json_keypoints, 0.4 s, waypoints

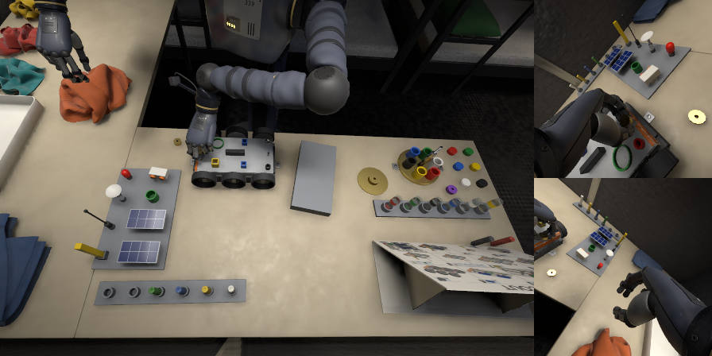R 481 -290 243, 0 0 -100, 91 42 0, 25, tips 15 27 124, 24 67 125, 6 67 125, -10 40 66, -21 39 59. L 474 32 77, 0 1 -100, -99 -11 0, 16, tips 21 -32 123, 23 -65 125, 5 -62 124, -10 -40 59, -21 -40 54. Base. Camera 806 360 744, -44 -14 -89, -41 91 6
{"right": {"points": [481.9, -290.4, 363.1, 460.8, -299.5, 243.1, 501.8, -280.4, 243.0], "thumb": [14.8, 27.0, 123.9], "index": [23.7, 67.3, 125.0], "middle": [6.3, 67.2, 125.1], "ring": [-9.7, 39.8, 66.0], "little": [-21.4, 38.8, 59.4]}, "left": {"points": [473.9, 31.6, 196.6, 456.1, 30.4, 76.6, 492.3, 34.3, 76.7], "thumb": [20.9, -32.4, 123.3], "index": [23.4, -65.3, 124.7], "middle": [5.1, -62.3, 124.1], "ring": [-9.6, -40.2, 59.0], "little": [-21.2, -39.7, 53.9]}, "base": [0.0, 0.0, 0.000]}

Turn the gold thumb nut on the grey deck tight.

{"right": {"points": [481.6, -291.1, 362.9, 460.7, -300.3, 243.0, 501.4, -281.2, 242.9], "thumb": [14.9, 27.3, 123.9], "index": [23.7, 66.0, 124.9], "middle": [6.2, 67.3, 125.1], "ring": [-9.7, 39.9, 66.1], "little": [-21.0, 39.2, 59.5]}, "left": {"points": [473.9, 29.9, 197.0, 463.4, 29.8, 77.0, 485.1, 31.3, 77.1], "thumb": [13.0, -48.5, 117.3], "index": [22.2, -56.9, 122.9], "middle": [5.4, -56.2, 121.9], "ring": [-10.1, -41.5, 56.5], "little": [-21.2, -40.8, 51.5]}}
